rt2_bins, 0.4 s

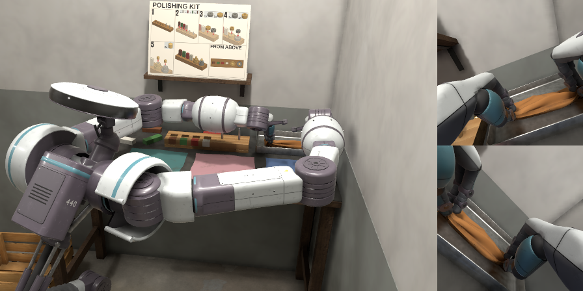R 1023 -391 855, 39 -3 -92, 83 45 34, 0, tips 21 40 153, 30 58 153, 7 57 153. L 941 -225 854, 40 -6 -91, -82 -47 -33, 0, tips 21 -49 153, 30 -65 155, 5 -65 153. Base. Camera -586 -866 1582, 78 46 -43, 52 -85 3

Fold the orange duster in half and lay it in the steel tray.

0 127 128 130 128 128 128 203 126 107 133 128 156 134 127 152 131 127 128 130 128 128 128 199 127 159 135 129 101 134 128 110 131 128 128 128
